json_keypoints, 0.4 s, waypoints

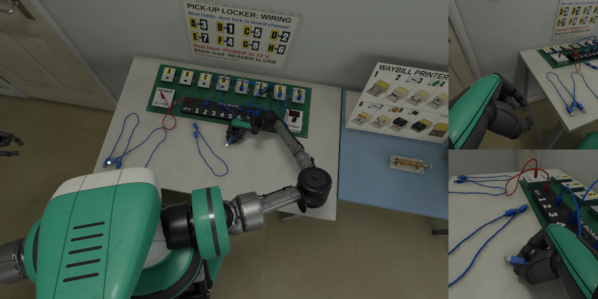R 399 -326 15, -36 46 -81, 78 63 1, 1, tips 15 34 125, 16 55 126, 6 44 67, -10 41 59, -21 40 54. L 424 431 215, -19 -58 -79, -92 38 -5, 9, tips 15 -29 124, 15 -64 126, 7 -43 74, -10 -40 66, -21 -39 59. Base. Camera 12 -231 1061, 31 -6 -95, -17 -98 0
{"right": {"points": [442.3, -380.5, 112.9, 390.7, -332.3, 15.3, 407.0, -319.2, 15.4], "thumb": [14.9, 33.8, 124.7], "index": [16.5, 55.3, 126.0], "middle": [6.4, 44.0, 67.0], "ring": [-9.6, 40.6, 59.4], "little": [-21.1, 39.9, 53.7]}, "left": {"points": [446.6, 500.2, 310.1, 410.4, 436.6, 213.9, 437.3, 425.5, 215.5], "thumb": [15.5, -29.3, 124.0], "index": [15.3, -63.8, 125.7], "middle": [6.5, -43.1, 74.3], "ring": [-9.6, -40.1, 65.7], "little": [-21.4, -39.2, 59.4]}, "base": [0.0, 0.0, 0.000]}

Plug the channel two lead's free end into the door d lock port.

{"right": {"points": [447.0, -381.6, 162.5, 395.5, -333.0, 65.1, 411.5, -320.0, 65.2], "thumb": [18.3, 61.4, 113.6], "index": [21.3, 28.2, 112.5], "middle": [6.4, 44.0, 64.0], "ring": [-9.6, 41.6, 56.4], "little": [-21.1, 40.9, 51.7]}, "left": {"points": [445.8, 500.1, 310.5, 409.8, 436.4, 214.2, 437.7, 425.3, 215.8], "thumb": [15.5, -29.0, 124.0], "index": [15.9, -64.4, 125.7], "middle": [6.7, -43.3, 74.0], "ring": [-9.6, -40.1, 65.8], "little": [-20.7, -39.1, 59.0]}, "base": [-0.2, -0.4, 0.000]}
